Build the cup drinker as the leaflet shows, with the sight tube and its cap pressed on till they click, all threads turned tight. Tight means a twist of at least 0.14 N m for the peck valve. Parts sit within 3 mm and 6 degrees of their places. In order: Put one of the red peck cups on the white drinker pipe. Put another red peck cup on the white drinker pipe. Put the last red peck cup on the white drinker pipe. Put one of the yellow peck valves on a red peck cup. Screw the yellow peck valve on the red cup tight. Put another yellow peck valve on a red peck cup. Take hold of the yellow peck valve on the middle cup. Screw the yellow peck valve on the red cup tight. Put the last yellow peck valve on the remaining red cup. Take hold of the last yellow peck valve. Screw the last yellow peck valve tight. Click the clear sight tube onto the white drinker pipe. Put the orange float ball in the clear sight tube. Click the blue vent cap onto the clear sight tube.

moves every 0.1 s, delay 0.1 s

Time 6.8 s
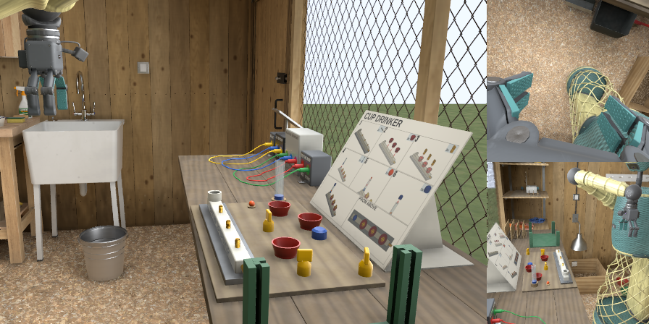C512 R392528483500600500519500402112e471456393

hold
B505500500
B517500500
B532500500
B545500500
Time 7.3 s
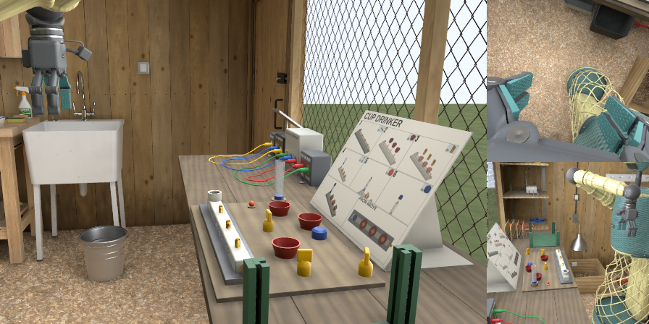C512 R396528484501600500519500402112e474456393

B551500500
B550500500
B545500501
B533500501
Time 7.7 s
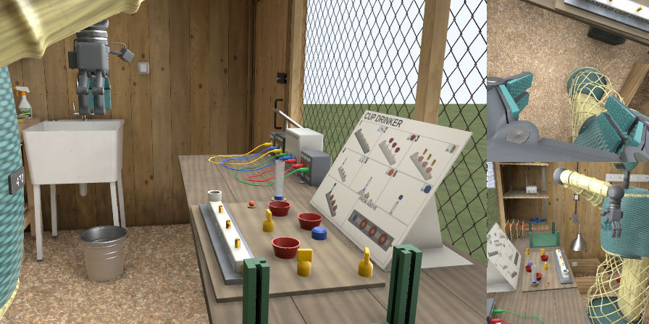C512 R419528488500600500519500402112e494456397

B517500500
hold
hold
hold
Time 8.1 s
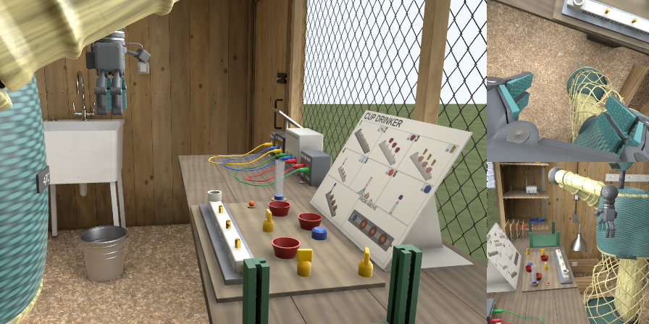C512 R424528489500600500519500402112e503456399

hold
hold
hold
hold
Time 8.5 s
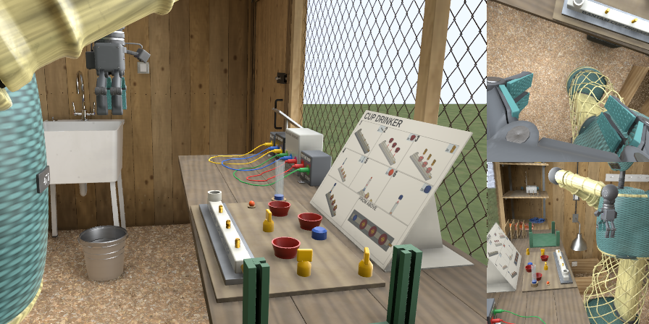C512 R425528489500600500519500402112e503456399

hold
R511504503500496500460
R523508506501492500460
R538513509501488500460
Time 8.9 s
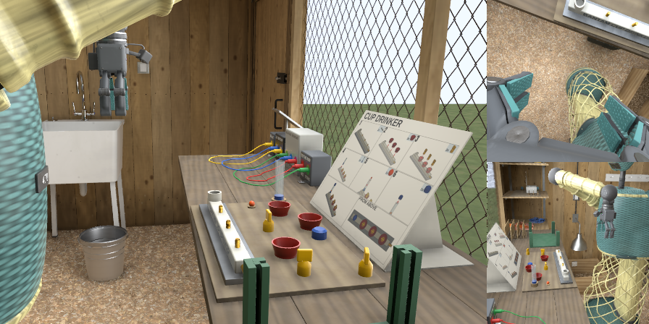C512 R428529490501600500524500403110e504457399

R548516512501484500467
R553518514502482499500
R556519514502482499500
R556519514502482499500
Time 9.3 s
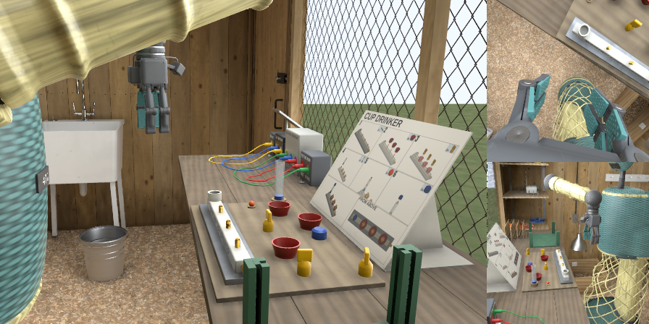C512 R449537495500600503546502411070e513467393

R556519514502481498500
R556519514502481498500
R555519515502481498500
R556519515502481498500
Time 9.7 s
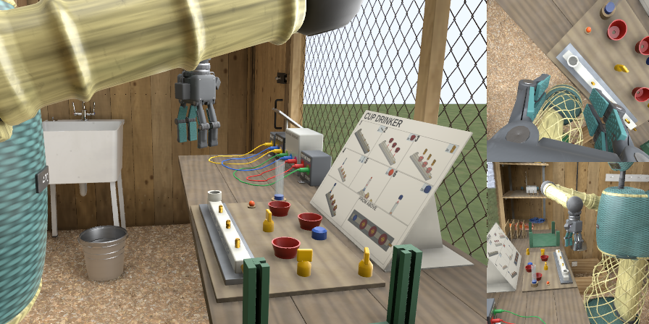C512 R474545500501600505569503428070e520479387

R556519514502481498500
R556519514502481497500
R556519515502482497500
R555520515502482497500
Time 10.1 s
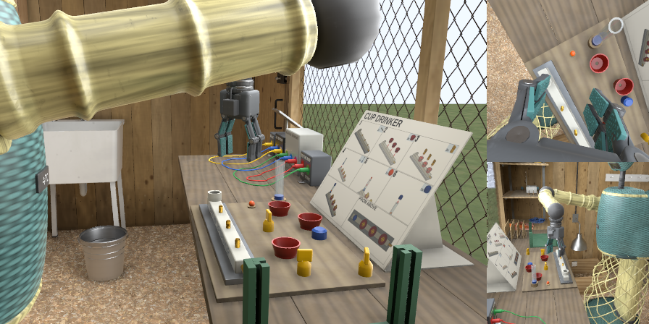C512 R499553505501600507587502451070e524489384

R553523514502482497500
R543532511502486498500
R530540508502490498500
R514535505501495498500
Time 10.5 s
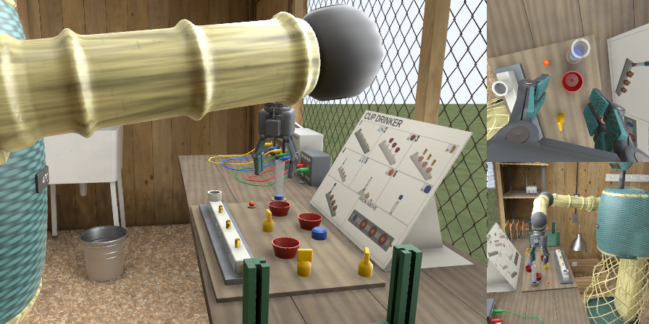C512 R520566510502600509596501472070e525499384

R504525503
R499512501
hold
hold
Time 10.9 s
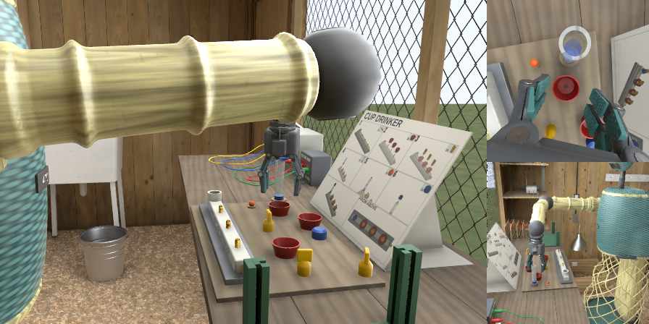C512 R522575511503599510597500475070e525505385

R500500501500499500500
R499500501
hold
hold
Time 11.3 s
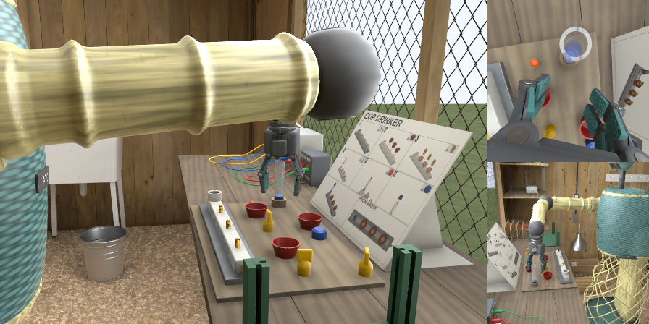C512 R522575511503599510597500476070e525505385

hold
hold
R498494499500504501500
R494489498499509501500
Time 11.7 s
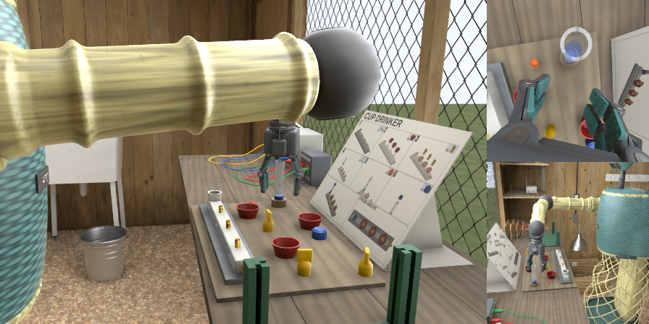C512 R522575511503599510597500475070e525505385

R485491495498519502500
R477497494497529503500
R474500492496535503500
R473500492496537503500
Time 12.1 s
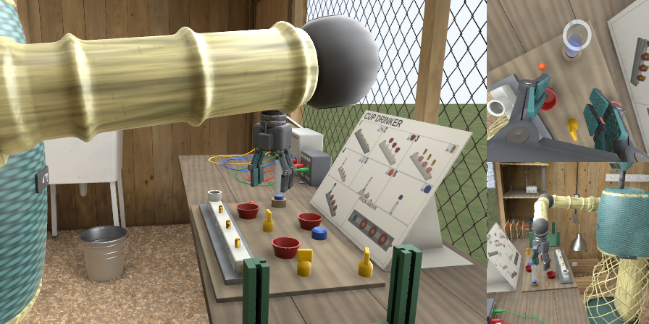C512 R515572509502600506583502444070e525502385

R475501492496534502500
R478502493496529502500
R486507496498519501500
R493512498499509501500e500508503
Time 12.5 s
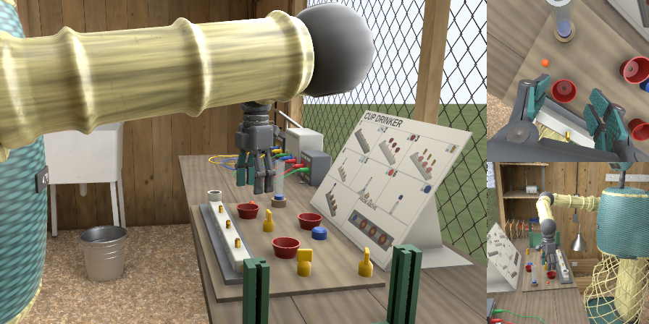C512 R505573506501600501548500412070e524498388

R498509499499503501500e501509500
R500503500
R499500500500500500500
R499500500
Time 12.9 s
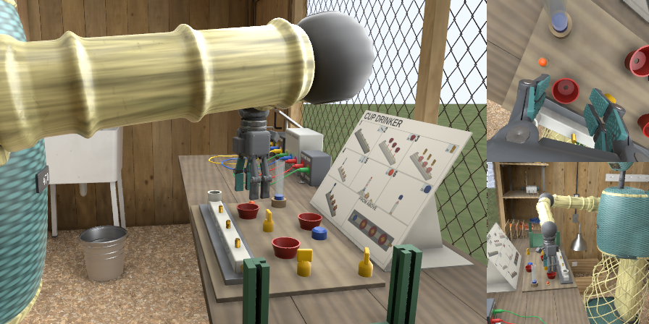C512 R504576506500600500544500410070e524501388

hold
R496501499
R492504497
R494513498
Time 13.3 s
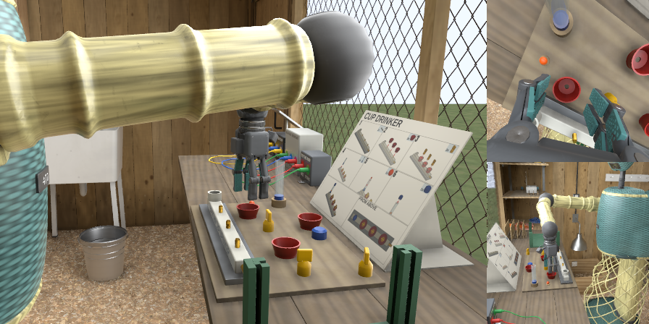C512 R502577506500600500544500410070e524501388

R498522499
R500523500
R500518501
R499510500
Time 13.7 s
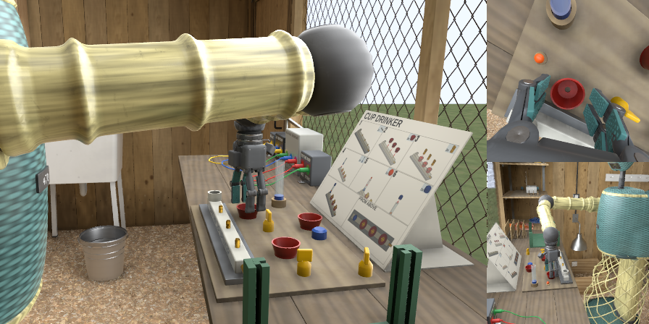C512 R502585505500600500544500410070e524504389

hold
hold
R500499500500500500483
hold
hold
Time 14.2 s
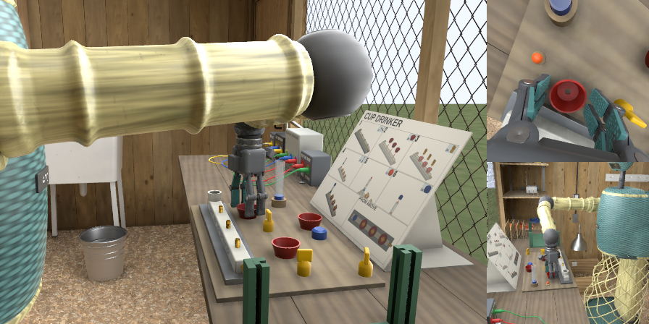C512 R501587505500600500544500410067e524506389

R500500500500500500496
hold
hold
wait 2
R500487500
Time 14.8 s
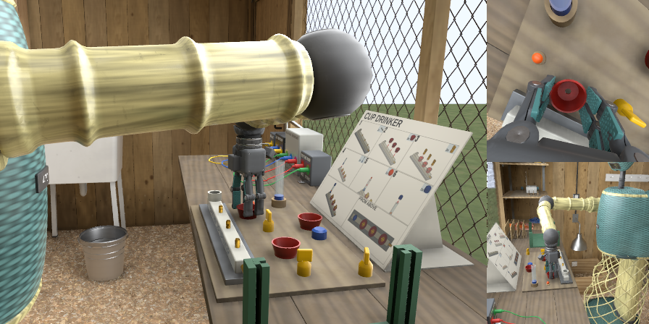C512 R501587505500600500544500410055e524506389

R499473499500501500500
R495462494500504500500
R490459487500509500500
R483470475500518500500
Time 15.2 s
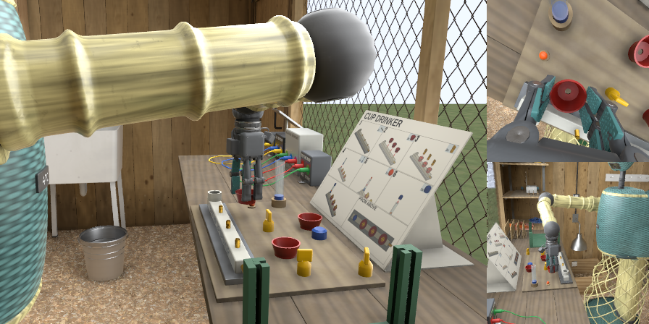C512 R500574504500600500540500408055e524500387

R476486466499525500500
R474496463499526501500
R476500467499525501500
R483505477499518501500
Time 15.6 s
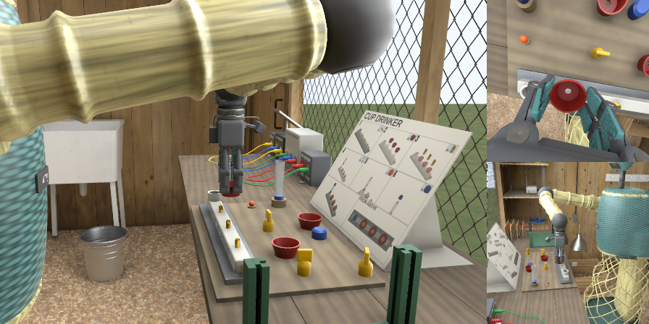C512 R490568490500600501505500400055e526491377

R490508487499510501500
R497507495
R499503499500501500500
hold
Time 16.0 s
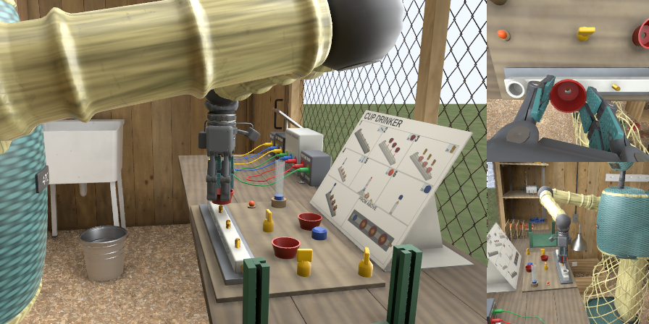C512 R486571485500600500492500400055e527490374

hold
R500505500
R499510500
R499511501e501509502
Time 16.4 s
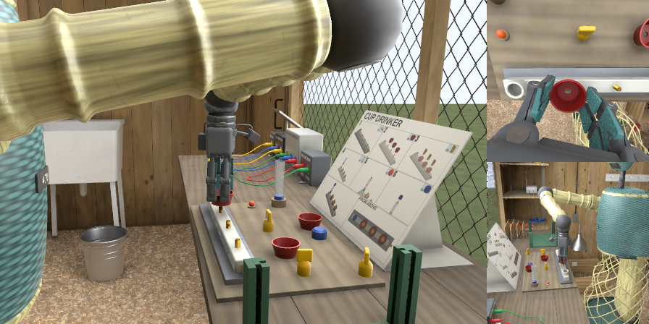C512 R486572485500600500491500400055e527490374

R499509501e501509502
R500509500
R500508499
R500505500
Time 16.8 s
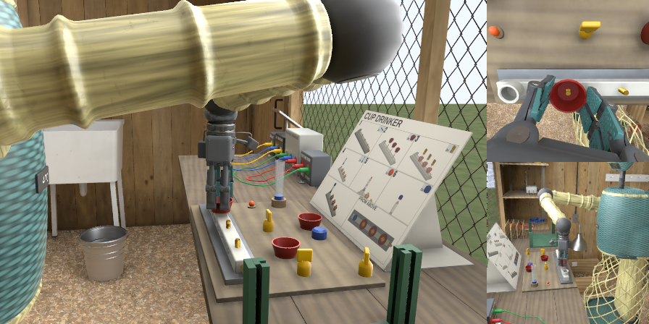C512 R485576485500600500491500400055e527493375

hold
hold
hold
R500500500500500500513
hold
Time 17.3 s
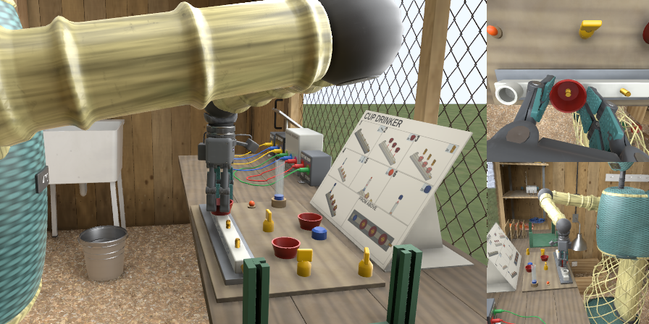C512 R485577485500600500492500400055e527494375

hold
hold
R501495500
R503485500500501500500
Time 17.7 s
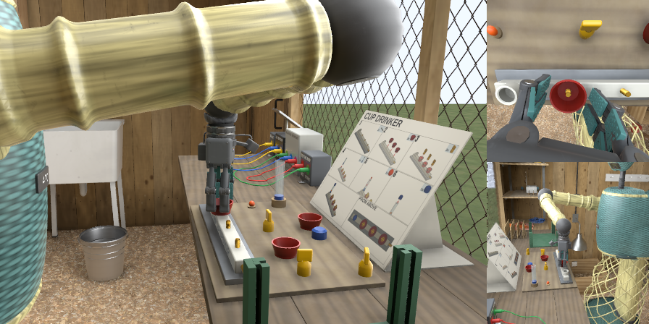C512 R485577485500600500491500400068e527494375

R513482501500505500500
R527487502500510500503
R539494504500514500500
R547498505500517500500
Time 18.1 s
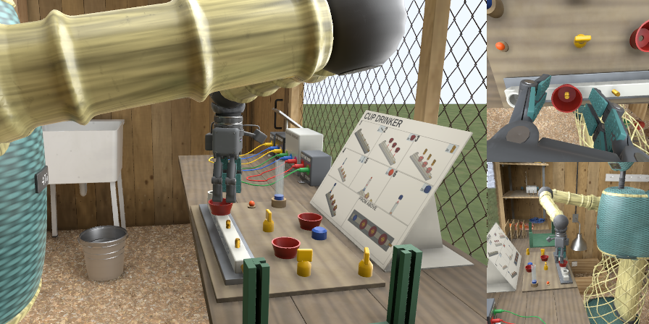C512 R491571485500600500484500401070e527491372

R550500505500518500500
R551500505500518500500
R550500505500518499500
R550500505500518499500
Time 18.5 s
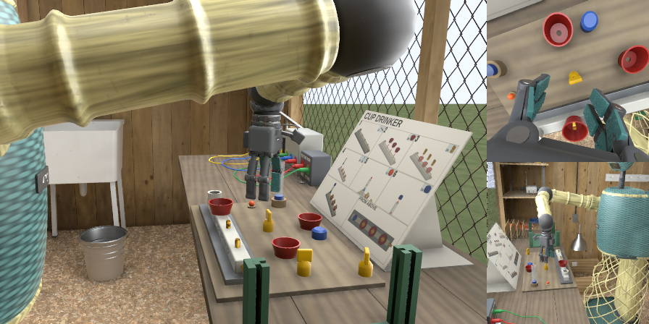C512 R513571487499600500458500409071e528491369

R547502505500517499500
R541505504500515499500
R529510503500511499500
R515516501500506499500e502514501
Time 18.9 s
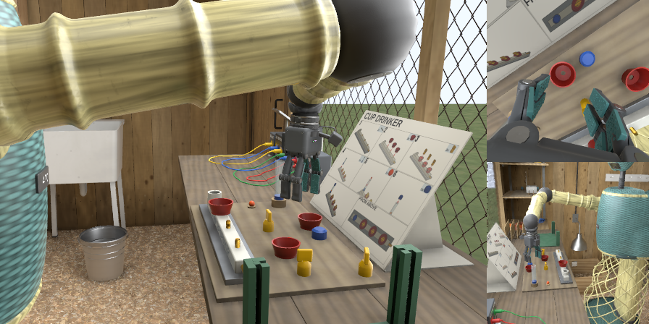C512 R534572488499600500437499423071e529493369

R505514500e502512499
R501507500e501505499
Re500500499
hold
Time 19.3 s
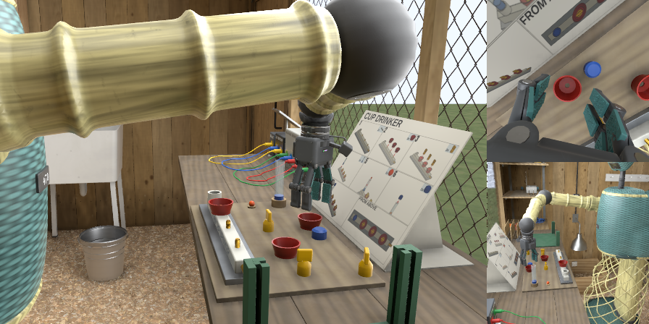C512 R538577488500600500433500426071e529497369

hold
R499511501
R498521501
R498524501
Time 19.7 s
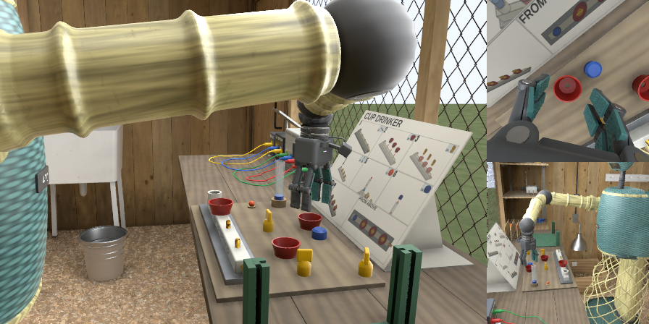C512 R538578488500600500433500426071e529498370

R500518500
R500510499
R500503500
hold
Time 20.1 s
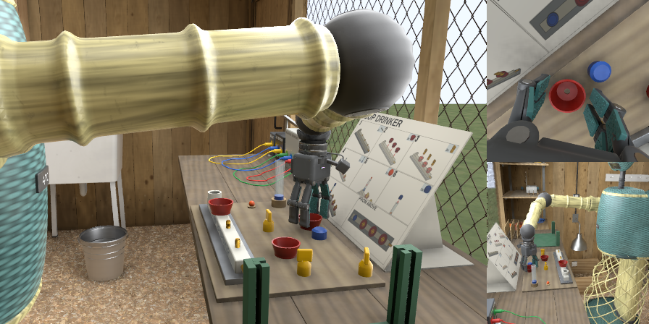C512 R537586488500600500433500426071e530502371

R500500500500500500482
hold
hold
R499500500500500500495
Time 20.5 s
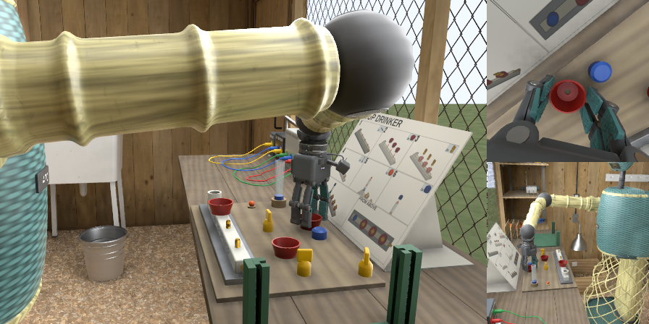C512 R538587488500600500433500426056e530502371

hold
hold
hold
R500486500
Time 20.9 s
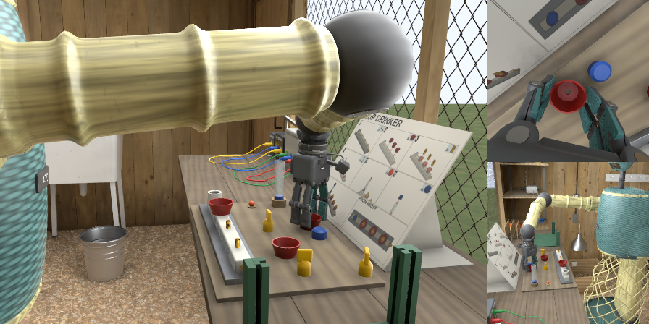C512 R537587488500600500433500426055e530502371

R499472500
R493462495500497500500
R483459489500493500500
R470470481500488501500
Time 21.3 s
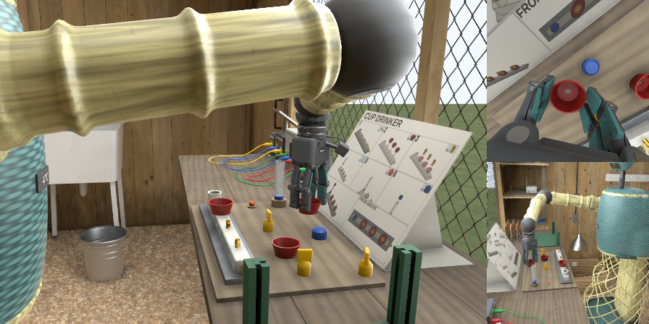C512 R535574487501600500435500424055e529497369

R459487474500483501500
R453497471500481501500
R453499470499481501500
R452500470499480501500
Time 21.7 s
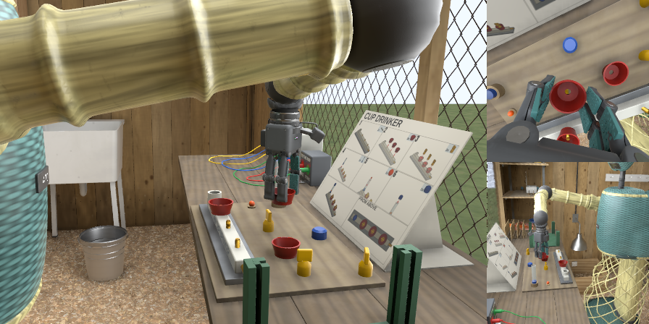C512 R517568476500600501456501410055e530490359

R452501470499480501500
R454501471499481501500
R458501474499483501500e502501488
R471505482499489501500
